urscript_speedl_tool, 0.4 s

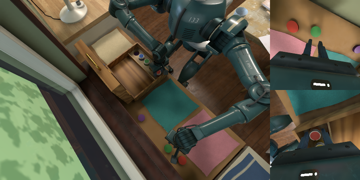R 73 781 403, 3 100 -5, -84 0 -55, 43. L 120 764 -25, -10 99 -13, -76 1 65, 22. Base. Camera 829, -10 93 34, 99 10 0

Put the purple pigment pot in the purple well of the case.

speedl(in_tool([0.003, 0.000, -0.040, 0.00, 0.00, 0.00]), a=5) # right
rq_move(156) # right
speedl(in_tool([0.000, 0.000, 0.000, 0.00, 0.00, 0.00]), a=5) # left
rq_move(204) # left
set_base([0.000, 0.000, 0.000])
